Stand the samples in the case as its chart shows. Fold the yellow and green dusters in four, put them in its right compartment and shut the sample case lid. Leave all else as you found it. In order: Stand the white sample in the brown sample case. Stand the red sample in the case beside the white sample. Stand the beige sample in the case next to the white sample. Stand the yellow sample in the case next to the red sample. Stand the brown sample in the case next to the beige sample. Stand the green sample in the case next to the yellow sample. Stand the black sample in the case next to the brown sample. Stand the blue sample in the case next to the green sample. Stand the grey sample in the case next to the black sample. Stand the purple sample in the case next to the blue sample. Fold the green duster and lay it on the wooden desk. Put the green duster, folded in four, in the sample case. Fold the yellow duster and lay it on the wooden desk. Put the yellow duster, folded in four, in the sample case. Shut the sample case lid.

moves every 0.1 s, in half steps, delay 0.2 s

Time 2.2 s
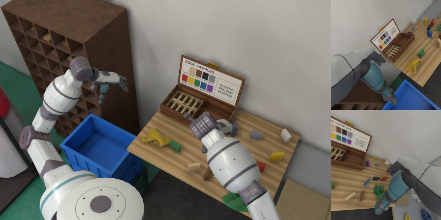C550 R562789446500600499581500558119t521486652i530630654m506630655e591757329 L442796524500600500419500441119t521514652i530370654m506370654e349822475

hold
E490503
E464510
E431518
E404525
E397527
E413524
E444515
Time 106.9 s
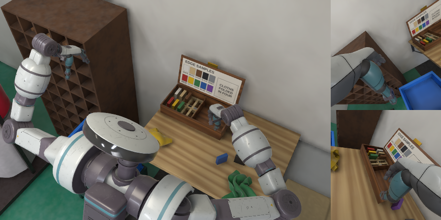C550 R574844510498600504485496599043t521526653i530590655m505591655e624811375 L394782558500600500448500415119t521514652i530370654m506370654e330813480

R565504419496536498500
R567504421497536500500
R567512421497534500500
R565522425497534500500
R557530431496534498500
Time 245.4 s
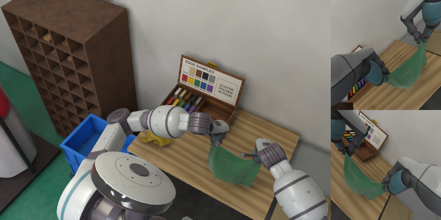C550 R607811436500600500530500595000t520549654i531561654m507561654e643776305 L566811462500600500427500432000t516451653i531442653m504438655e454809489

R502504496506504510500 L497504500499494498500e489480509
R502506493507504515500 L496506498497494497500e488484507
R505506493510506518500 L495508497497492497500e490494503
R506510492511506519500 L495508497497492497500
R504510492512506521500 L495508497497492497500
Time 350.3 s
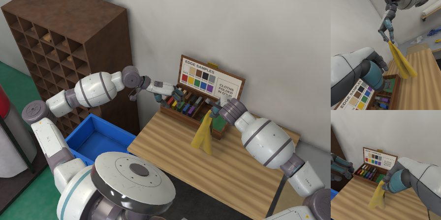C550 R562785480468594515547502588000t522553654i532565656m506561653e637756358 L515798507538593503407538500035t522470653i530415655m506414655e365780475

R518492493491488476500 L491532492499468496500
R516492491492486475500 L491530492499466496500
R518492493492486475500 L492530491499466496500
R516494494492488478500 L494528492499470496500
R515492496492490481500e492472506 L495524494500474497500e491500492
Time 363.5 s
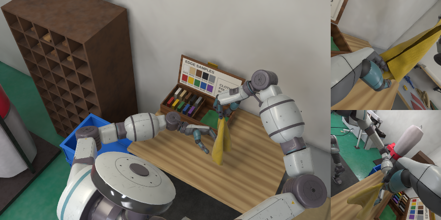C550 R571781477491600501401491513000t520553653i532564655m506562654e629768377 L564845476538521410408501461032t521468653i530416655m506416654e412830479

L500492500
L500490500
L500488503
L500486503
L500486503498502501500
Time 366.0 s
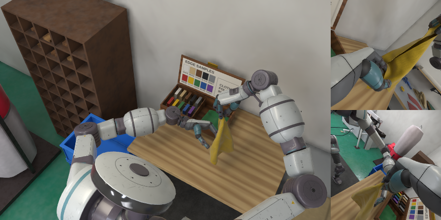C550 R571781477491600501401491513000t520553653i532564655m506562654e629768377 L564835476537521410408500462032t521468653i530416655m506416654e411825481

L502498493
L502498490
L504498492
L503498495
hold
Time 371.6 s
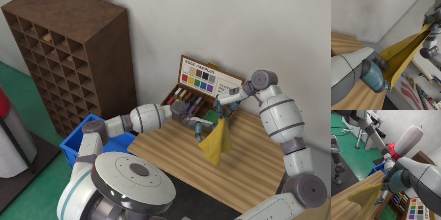C550 R571781477491600501401491513000t520553653i532564655m506562654e629768378 L561834474514521403401500486042t521473653i530411655m505411654e422824484

L497498503500518500500
L498500504500518500500
L498500504500518500500
L498498504500518500500
L497498503500518500500
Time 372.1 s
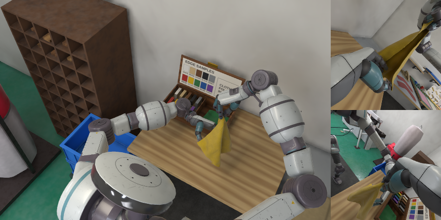C550 R571781477491600501401491513000t520553653i532564655m506562654e629768378 L560834475499521402400500501042t521473653i530411655m505411654e430823485

L498498504500518500500
L501498504500516500500
L503500503500516500500
L503500503500514500500
L504498502500512500500
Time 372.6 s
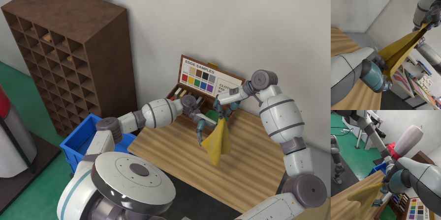C550 R571781477491600501401491513000t520553653i532564655m506562654e629768378 L559834476487521403401500514042t521473653i530411655m505411654e438822486

hold
L502500499502504499500
hold
hold
hold
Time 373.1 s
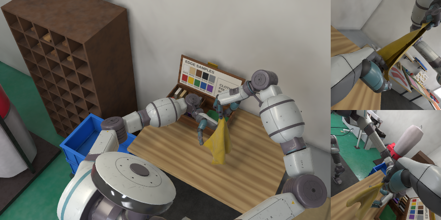C550 R571781477491600501401491513000t520553653i532564655m506562654e629769378 L559834476480521404402501521042t521473653i530411655m505411654e444821486

hold
hold
hold
hold
hold
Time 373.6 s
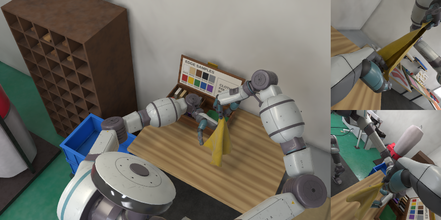C550 R571781477491600501401491513000t520553653i532564655m506562654e630769378 L559834476480521404402501521042t521473653i530411655m505411654e444821486

hold
hold
hold
hold
hold
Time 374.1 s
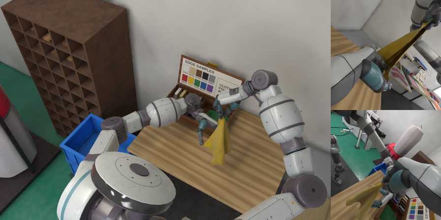C550 R571781477491600501401491513000t520553653i532564655m506562654e630769378 L559834476480521404402501521042t521473653i530411655m505411654e444821486

hold
hold
hold
hold
hold
hold
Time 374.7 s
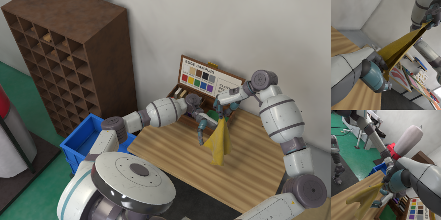C550 R571781477491600501401491513000t520553653i532564655m506562654e630769378 L559834476480521404402501521042t521473653i530411655m505411654e444821486

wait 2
L498500501500502503500t500503501i500497500m500497501
L497500503t500506501i500493500m500493501
L494500502t501506500m500494500
L493500501
L493498501500498500500e487494503
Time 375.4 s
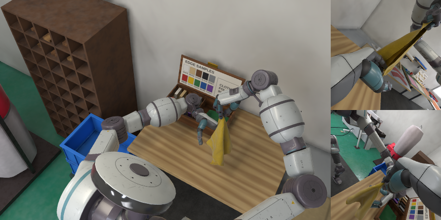C550 R571781477491600501401491513000t520553653i532564655m506562654e629769378 L558834477479521405402499521052t521478653i530405655m505406655e444820486

L492498499500492503500t500501500
L492498496501484504500
L492500494500478506500
L489496493501472507500
L488496492499466508500
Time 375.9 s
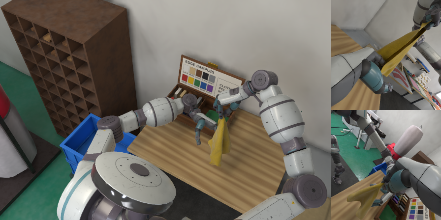C550 R571781477491600501401491513000t520553653i532564655m506562654e630769378 L557834476487521403401497512055t521480653i530404655m505405654e436820486

L487496490499462508500e404494495
L487500490499460508500e405490493
L488496492499462508500
L488500489498462510500
L488498489498462510500
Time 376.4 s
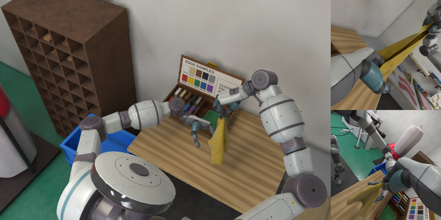C550 R571781477491600501401491513000t520553653i532564655m506562654e629768377 L555833474515521403402489482055t521480653i530404655m505405654e414819485

L488496492498462510500
L488496492496462508500
L488498492496462508500
L489500491496462508500e441452498
L491498492495462507500e450440503
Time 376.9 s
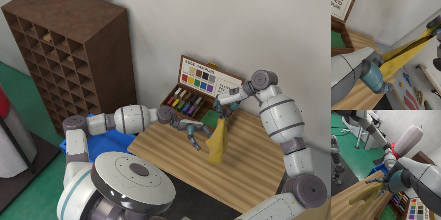C550 R571781477491600501401491513000t520553653i532564655m506562654e629768377 L554832472544521413414481452055t521480653i530404655m505405654e396813482

L492498494495466507500e461438507
L492498496497472505500e474438509
L495498497498482504500e488446510
L496498498497490503500
L499500498498496501500
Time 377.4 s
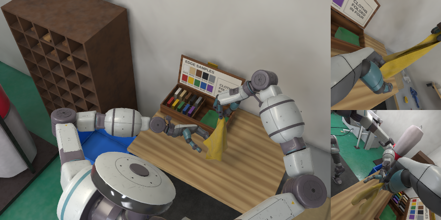C550 R571781477491600501401491513000t520553653i532564655m506562654e630769378 L553832471565521426431475432055t521480653i530404655m505405654e387799484

hold
hold
hold
hold
hold
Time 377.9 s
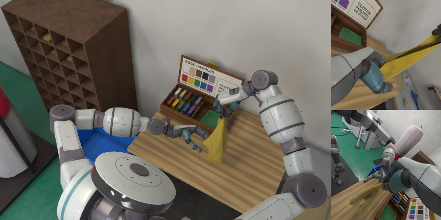C550 R571781477491600501401491513000t520553653i532564655m506562654e629769378 L553832471566520428432474431055t521480653i530404655m505405654e387797484

hold
L501500502t500497500i500503500m500503500
L503502503t500495500i500505500m500505500
L504502505t500495500i500505500
L504502505t500496500i500505500m500505500
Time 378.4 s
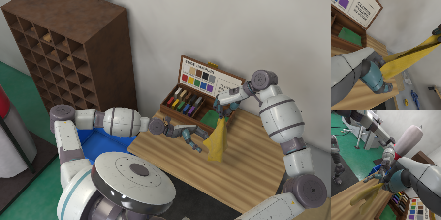C550 R571781477491600501401491513000t520553653i532564655m506562654e630769378 L553832471566520427432474431051t522478653i530407655m505407654e387797484

L504502505t500496500i500505500m500505500
L504502505i500505500m500505500
L504500505t500496500i500505500m500505500
L504500505t500496500i500505500m500505500
L505502503t500496500i500505500m500505500
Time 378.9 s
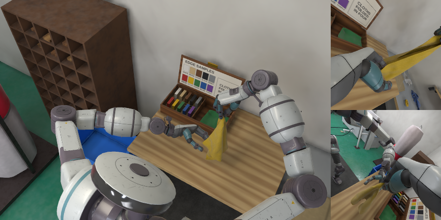C550 R571781477491600501401491513000t520553653i532564655m506562654e630769378 L554832472566520427432474431038t522472653i530414655m505415654e388798485

L505502503t500496500i500505500m500505500
L504500505t500496500i500505500m500505500
L504500505t500496500i500505500m500505500
L504502505t499495500i500505500m500505500
Lt499495500i500506500m500505500
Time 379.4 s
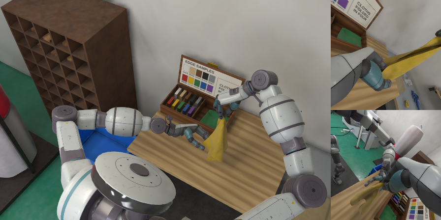C550 R571781477491600501401491513000t520553653i532564655m506562654e629769378 L555833474566520427432474431024t522467653i530422655m505422654e389799485

L503502503t500495500i500506500m500505500
L504502505t500495500i500506500m500505500
L504502505t500495500i500506500m500505500
L504502505t500495500i500506500m500505500
L504502505t500495500i500506500m500505500
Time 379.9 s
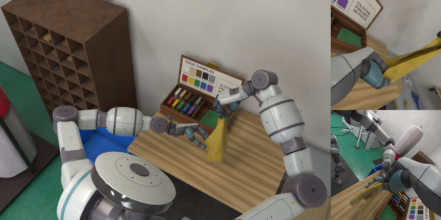C550 R571781477491600501401491513000t520553653i532564655m506562654e629769378 L556833474566520427432474431010t521460653i530430655m505429654e390799485

Lt500495500i500507499m500505500
Lt500495500m500505500
L503500500t500495500m500505500
Lt500493500
Lt500493499
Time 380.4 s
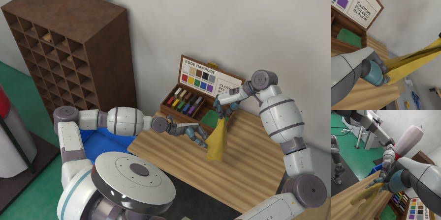C550 R571781477491600501401491513000t520553653i532564655m506562654e629769378 L556833475566520427432474431000t521455654i530436655m505437655e391800485

Lt501491498i500506498m501503499
Lt502480492i499515494m501507496
Lt504469486i498522490m501510494
Lt504466485i498524489m501511494
hold
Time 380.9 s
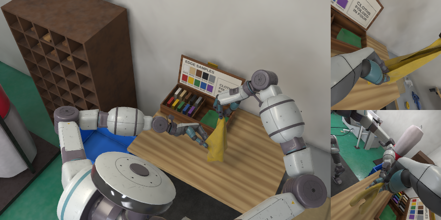C550 R571781477491600501401491513000t520553653i532564655m506562654e630769378 L557833475566520427432474431000t521452654i530436655m506440654e391800485

hold
hold
hold
hold
hold
